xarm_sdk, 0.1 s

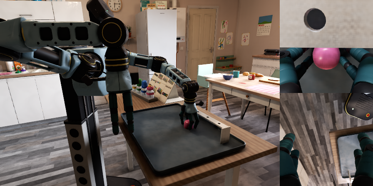R 292 -450 293, 0 0 -100, -34 94 0, 112, tips 19 -66 131, 19 66 131, -19 66 131, -19 -66 131. L 523 40 26, 0 1 -100, 50 -87 0, 51, tips 18 34 131, 19 -34 131, -19 -34 131, -19 34 131. Base. Camera 430 -863 492, -19 94 -29, 98 18 -5
right.set_servo_cartesian([291.9, -449.8, 293.0, -179.8, 0.0, -160.2])
right.set_gripper_position(850)
right.move_thumb(18.6, -65.9, 131.1)
right.move_index(18.6, 65.9, 131.1)
right.move_middle(-18.6, 65.8, 131.2)
right.move_ring(-18.6, -65.8, 131.2)
left.set_servo_cartesian([523.1, 40.1, 26.1, -179.7, -0.2, 29.8])
left.set_gripper_position(387)
left.move_thumb(18.4, 33.6, 131.2)
left.move_index(18.6, -33.6, 131.3)
left.move_middle(-18.6, -33.6, 131.0)
left.move_ring(-18.6, 33.8, 131.0)
base.move(0.0, 0.0, 0.0)

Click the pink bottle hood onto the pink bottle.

right.set_servo_cartesian([291.8, -449.7, 293.1, -179.8, 0.1, -160.2])
right.move_thumb(18.6, -65.8, 131.2)
right.move_index(18.6, 65.7, 131.2)
right.move_middle(-18.6, 65.7, 131.2)
right.move_ring(-18.6, -65.7, 131.2)
left.set_servo_cartesian([523.2, 39.7, 24.2, -179.8, -0.3, 29.9])
left.set_gripper_position(391)
left.move_thumb(18.8, 34.0, 131.1)
left.move_index(18.6, -33.9, 131.7)
left.move_middle(-18.6, -34.7, 131.2)
left.move_ring(-18.6, 34.2, 131.0)
